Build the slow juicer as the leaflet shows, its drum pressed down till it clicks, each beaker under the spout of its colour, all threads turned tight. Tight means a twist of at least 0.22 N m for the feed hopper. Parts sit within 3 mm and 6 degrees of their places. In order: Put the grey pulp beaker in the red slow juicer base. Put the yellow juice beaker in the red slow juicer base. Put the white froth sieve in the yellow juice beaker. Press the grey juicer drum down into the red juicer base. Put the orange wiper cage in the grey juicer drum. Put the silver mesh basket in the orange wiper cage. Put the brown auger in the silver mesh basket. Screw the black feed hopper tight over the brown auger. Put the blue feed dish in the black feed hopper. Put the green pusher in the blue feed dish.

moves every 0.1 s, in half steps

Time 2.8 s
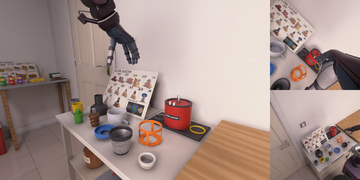C514 R488506370500600500565500576081t513490603i518589604m503590605r489590602l476588586e439415319

R497500501
R497500501 B500497503
B499489512
B498479525
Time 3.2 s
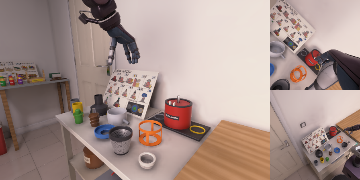C514 R489505372500600500563500578081t513490603i518589604m503590605r489590602l476588586e441415319

B497469537
B496460546
B496453554
B497448560
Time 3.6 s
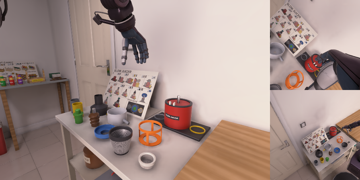C514 R498506378500600500551500586081t513490603i518589604m503590605r489590602l476588586e457415319

B497445563
B496446562
B496448560
B497452556
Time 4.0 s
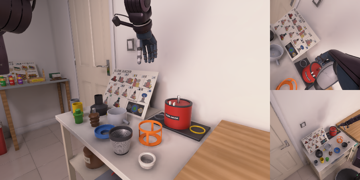C514 R509506390500600500534500594081t513490603i518589604m503590605r489590602l476588586e479415324

B497458548
B497466539
B498476529
B499486517
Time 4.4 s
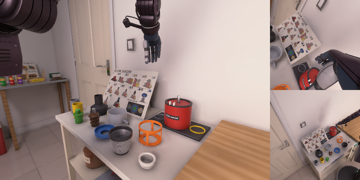C514 R513506397499600500524500597081t513490603i518589604m503590605r489590602l476588586e492415330

hold
hold
hold
hold
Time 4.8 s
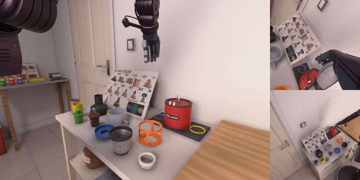C514 R513505398500600500523500597081t513490603i518589604m503590605r489590602l476588586e494415330

hold
hold
R500498500502502501500
R505496498507504504500
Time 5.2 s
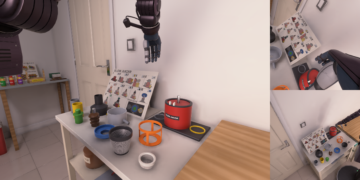C514 R514506398499600501524499597081t513490603i518589604m503590605r489590602l476588586e494415330

R513498496513508505500
R523500494517514506500
R529502492521518511500
R531508491525520513500
